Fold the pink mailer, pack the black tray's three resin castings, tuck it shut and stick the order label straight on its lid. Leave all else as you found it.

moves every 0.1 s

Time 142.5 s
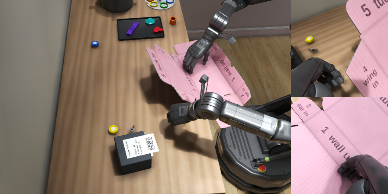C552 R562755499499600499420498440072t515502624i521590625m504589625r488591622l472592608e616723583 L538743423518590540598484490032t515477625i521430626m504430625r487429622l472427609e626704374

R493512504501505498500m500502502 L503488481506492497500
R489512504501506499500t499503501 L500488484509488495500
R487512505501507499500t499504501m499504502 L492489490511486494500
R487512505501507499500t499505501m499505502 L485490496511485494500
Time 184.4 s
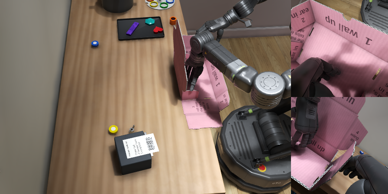C552 R574742522467592478408464484080t515500625i521594625m504595625r488595622l472596607e651730601 L552748464476582448481443420092t515509624i520404627m504400625r487403622l472403606e600691408

R506502477497522504500
R504500477497521505500i501500500
R502499480498518505500
R498497485500513506500
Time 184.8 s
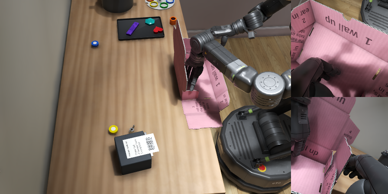C552 R575742514456589485410458512080t515500625i521595625m504595625r488595622l472596607e652746581 L552748464476582448481443420092t515509624i520404627m504400625r487403622l472403606e600691408

R493495490501508506500
R489493494502503507500i501500500e493502491
R487493496502501507500e493499498
R488493497502499508500e495497502
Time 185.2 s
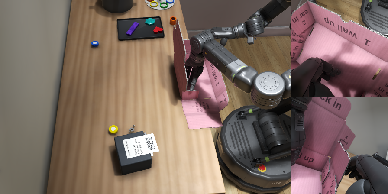C552 R572739512447584489416449518080t514499625i521594625m504595625r488595622l472596607e650748575 L552748464476582448481443420092t515509624i520404627m504400625r487403622l472403606e600691409

R490494497502499508500i501501500
R493496498502499506500t501501500
R495498498
hold
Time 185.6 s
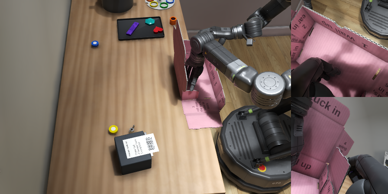C552 R569738512441580491420443516081t515498624i521594625m504595625r488595622l472596607e649748576 L552748464476582448481443420092t515509624i520404627m504400625r487403622l472403606e600691409

hold
Rt501502500
R499500499500499500500t501501500i500497500m500497500r500498500l500497501
R499499497501494500500t501509501i500496501m500498500r500494500l500495502 L500508496498500500500
R499499495502489500500t501524501i499488501m500494500 L500508496499499500500
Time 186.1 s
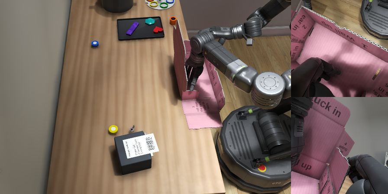C552 R569737511441580489419443514079t515499624i521593625m504593625r488593622l472593608e649747577 L552748464476582448482443420092t515509624i520404627m504400625r487403622l472403606e600691408

R498499494503485499500t502538497i499482500m500491499 L500508495500499500500
R497499493503483497500t502534497i500482500 L500508495500499500500
R497500492504482496500t502524495i501482498m500490499r500498500l500498500
R497500492505482496500t501514496i501484498m500489500r500492500l500493500 L501508497
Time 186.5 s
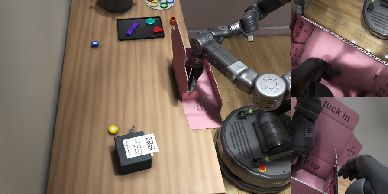C552 R568737509446582482417444497044t515524624i519582626m504584624r488589622l472591609e646741586 L552748464477583449483445418092t515510623i519406627m504400625r487403622l472403606e600691407

R497501492506482495500t501507498i501488498m500490500r500487500l500488500e481475523
R497502492506483493500t501499500i501493500r500484500l500485500
R497504491507483492500t501497501i501497500r500488500l500488500
R497505491508484491500t501488501i501507501m500507501r500501500l500498501
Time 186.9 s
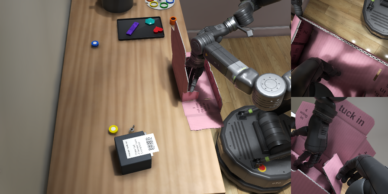C552 R568738507458588477417452471031t514526623i520572625m504573624r488572622l472574609e639732593 L552748463476582449483445418091t515511623i519407628m504401625r487403622l472403606e600691407

R497506491509486491500t502499501i501498500m500499501r500495500l500496500 L501507498
R497506491509488491500t501500500i501498500
R497505493509490491500
R498504494508492492500t500501500
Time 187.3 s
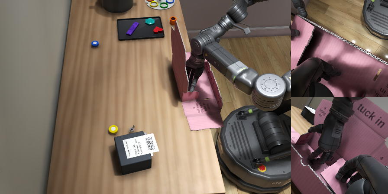C552 R567740504471594482419466453036t515521624i521572625m504573625r488568622l472570609e630725594 L552748463476583449483445418091t515511623i519407628m504401625r487403622l472403606e600691407

R498504496505495495500
Ri500501500
Rt501501500m500501501
R500502499
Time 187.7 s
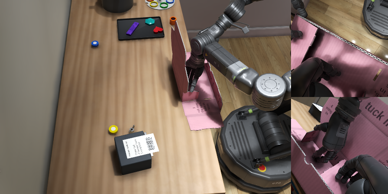C552 R567740503476596485420472448037t514520624i521572625m504572625r488567622l472570609e627724593 L552748463476583449483445418091t515511623i519407628m504401625r487403622l472403606e600691407

hold
R501504499501494496500t500501500r500501500l500501500 L501507498500500499500
R503508499503483493500t500499500i500502500m500502500r500505500l500504500
R503509498505477490500t500498500i500503500m500503500r500508500l500507500 L502507497500499500500
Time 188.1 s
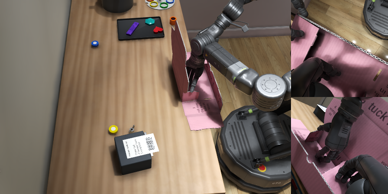C552 R568740503481597485424475440038t515520624i521572625m504573625r487568621l472571609e626721595 L552748463477583449484445418092t515511623i519407628m504401625r487403622l472403606e601691407

R501508496506477489500i500503500r500506500l500507500 L502507498500499500500
R499507494507480489500t500498500r500507500 L502507498500499500500
R499507494508482490500t500499500 L501507498
R500507495509486490500r500504501
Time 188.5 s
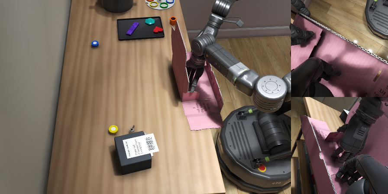C552 R569743502497599490441490420043t515517624i521575625m504576625r488577621l472578609e619715594 L552748463477583450486446417092t514511623i519407628m504400625r487403622l472403606e601692406

R500507496509490491500
R501507497509494492500r500501501
R501507497509497493500
R500507498508499493500t499502500r500499500
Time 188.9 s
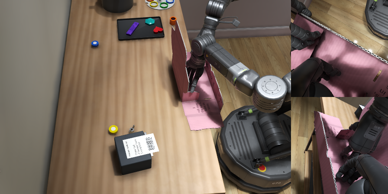C552 R569745501507600502449505414043t515517624i521575625m504576625r488579622l472578609e612713588 L552748463477583450486446417093t514511623i519407628m504400625r487403622l472403606e601692406

R500507498508499494500t500501500
R500507499507500494500r500498500
R501505500506502495500
R500505501505503495500r500497500
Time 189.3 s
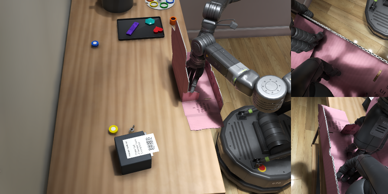C552 R570747501515598510450517415043t515518625i521575625m504576625r488578622l472578609e609712584 L552748463477583450486446417093t514511623i519407628m504400625r487403622l472403606e601692406

R500505500504504496500
R500504500504504497500
R500503501503504498500r500497500
R500503502503504498500
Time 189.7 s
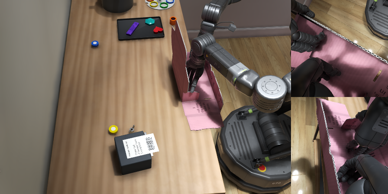C552 R570748501519597515447523418043t515518624i521575625m504576625r488577622l472578609e607712582 L552748463477583450486446417093t514511623i519407628m504400625r487403622l472403606e601692406

R500503502502505498500
R500503502502504498500
R500502502501503499500
R500502502r499498500
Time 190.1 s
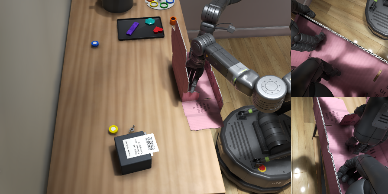C552 R570749502522596516444526422043t515518624i521575625m504576625r488576622l473578609e607712581 L552748463477583450486446417093t514511623i519407628m504400625r487403622l472403606e601692406

R500501502500502500500
R501501504500499500500
R502500506500493500500
R504500507500487501500r500499500
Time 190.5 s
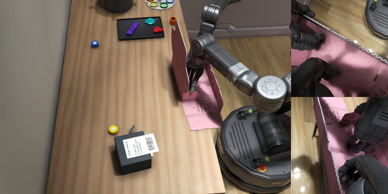C552 R570750503521596516445525420042t515518624i521575625m504576625r487576622l473579609e608712582 L552748463477583450486446417093t514511623i519407628m504400625r487403622l472403606e601692406

R504500508500483502500
R503500509499482503500
R501500509499482503500
R498500507498484503500
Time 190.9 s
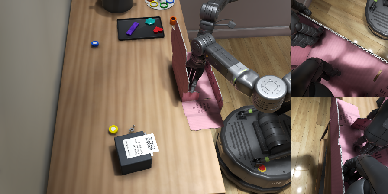C552 R570750506514597519464523409042t515518624i521575625m504576625r487578622l472579609e609711585 L552748463477583450486446417093t514511623i519407628m504400625r487403622l472403606e601692406

R495500505498488503500r501497499
R492500502498492503500
R489500500499496503500r500497499
R488499497498498503500
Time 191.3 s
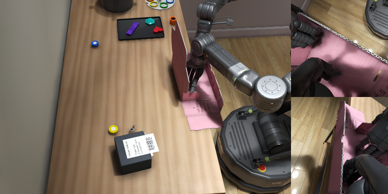C552 R568750507508598519476520405042t515518624i521575625m504576625r488576621l472578609e609711585 L552748463477583450486446417093t514511623i519407628m504400625r487403622l472403606e601692406

R487499496498500503500
R490500497499501503500
R494500498
Rr500498501
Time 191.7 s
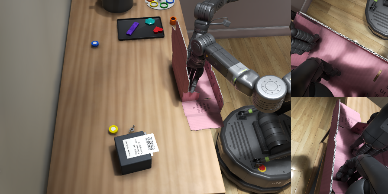C552 R564750506504598517475518405042t515518624i521575625m504576625r488576621l472578609e608711584 L552748463477583450486446417093t515511623i519407628m504400625r487403622l472403606e601692406

hold
Rr499499501
Rt500504500i500497500m500497500r499499500l500496500
R500500501500498500500t500505500i500495500m500495500r499500500l500495500
R500500502500496500500t500505500l500495500
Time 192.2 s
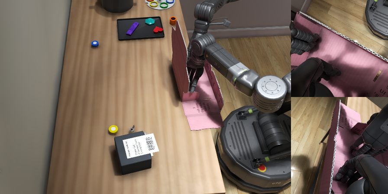C552 R564750506504598517476517404037t515520625i521572625m504573625r487575622l472574609e608711584 L552748463477583450486446417093t515511623i519407628m504400625r487403622l472403606e601692406

R500499502500495500500t500499500i500495500m500495500l500495500
R500499501500495500500i500496500m501500500l500495500
R499499500500494500500i500495500l500495500
R499500500500494500500i500495500l500495500
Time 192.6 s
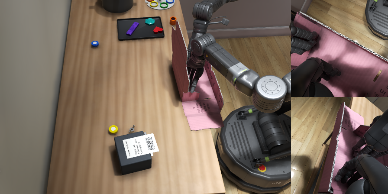C552 R563750506502599517484517403036t515519625i521567625m504573625r487575622l473569609e608710584 L552748463477583450486446417093t515511623i519407628m504400625r487403622l472403606e601692406

R499500500501494499500i500495500l500501500
R499500500501495499500t500503500i500499500r501499500l500499500e496495498
R498499500501495500500t500509499i500497499m500498500r501498499
R498499500500495500500t500510499i500497499m500497500l500499500
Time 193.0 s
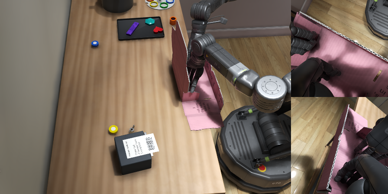C552 R563750506502598518491518402030t515523624i521566625m505572625r488574622l473568609e606709583 L552748463477583450486446417093t515511623i519407628m504400625r487403622l472403606e601692406

R497499500500494500500i500496499m500497500
R497499500500494500500t500507499i500494499m500497499 L501507498499501499500
R496499499500494500500t500508498i499493498m500496499
R496499499500494500500t499509498i499492498
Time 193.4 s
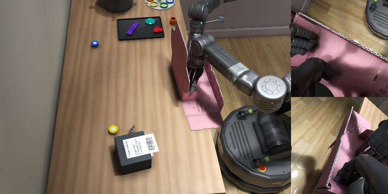C552 R562750507501598518499518402025t517525624i521564625m505568625r488573621l473568609e605709581 L552748463477584450485446417093t515512623i519407628m504400625r487403622l472403606e601692406

R496498499500494501500t499510498m500497500l500499500 L501507498499501499500
R496498498500494501500t499511497i500493498r500499500
R495498498500495501500t499512497i500493498m500498499
R494498498500495500500t498513497i500492498m500497499 L502507498499501498500
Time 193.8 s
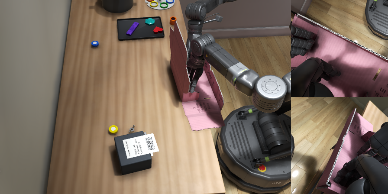C552 R560750507499598519506519402022t517527624i521562625m505566624r488572621l473567609e604708580 L552748463476583450485446417093t516512623i518407628m504400625r487403622l472403606e601692406

R494498497500494500500t498514496i500491498r500499500l500499500
R495498497500494500500t498515496
Rt498517495i499489497m500497499r500499500
R499498498t497518495r500499500l500499500
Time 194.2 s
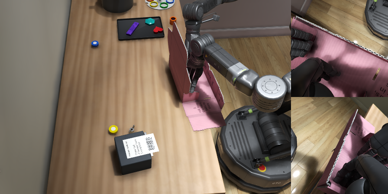C552 R558750507498598519512519402021t518527624i521562625m505565624r488571621l473567609e603708578 L551748463477584450485446417093t516512623i518407628m504401625r487403622l472403606e601692406

R499498499t497519494i499488496m500497499r500499500
Rt497521494m500497499r500498500
R499498499t497521493i499486495m500496499l500499500
Rt497522493r500498500
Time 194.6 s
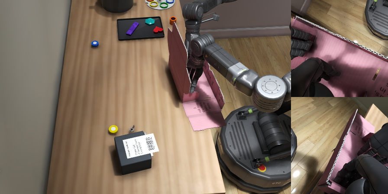C552 R558750507498598519512519402018t517529624i521561625m504564624r488570621l473566609e603708578 L551748463477584450485446417093t516512623i518407628m504401625r487403622l472403606e601692406

Rt497523492i499485495m500495499r500498500l500499500
R500498498t498524492i500485495m500495499l500499500
R500498498t498525491i500485495r500498500
R500497498t498525490i500485494m500496498r500498500l500499500
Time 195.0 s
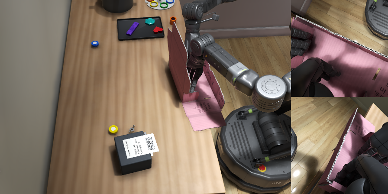C552 R558750508498598519512519402011t517533623i521558625m504560624r488567621l473565609e603708579 L551748463477583450485446417093t516512623i518408628m504401625r487403622l472403606e601692406

Rt498526490i499484494m500495499r500498500l500499500
R500497497i499484494m500495499r500498500
Rt498524490r500497500l500499500
Rt499525489i499483493m500495498l500499500
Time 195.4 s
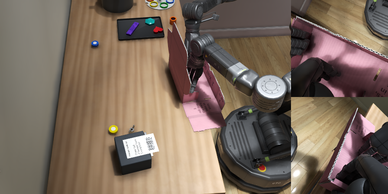C552 R558750508498598519512519403005t516536623i521555625m504558624r488564621l473564609e603708579 L552748463477583450485446417092t516512623i519408628m504401625r487403622l472403606e601692406

Rt499526489i499482493m500494498r500497499
R500498497t499527488i498482492r500497499l500499500
R500498498t499529486i497481491m500493497l500499500
Rt499531485
